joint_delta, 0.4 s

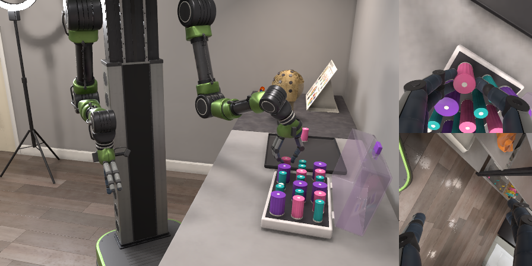R joints 0 -28 125 0 -108 0, 335 -219 32, 49 0 -87, 87 0 49, 126, tips 0 -75 146, 12 74 147, -12 74 147. L joints 12 9 103 -34 -91 -125, 516 376 104, -1 -1 -100, 27 96 -2, 26, tips 0 22 145, 12 -21 147, -12 -21 146. Torso joints 622. Base. Camera 1506 -439 636, -85 40 -33, 43 90 0

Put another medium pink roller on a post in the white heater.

R500501499500499500500i500500500m500500500 L500498493501507505501t500502500i500499500m500499500 B500500500
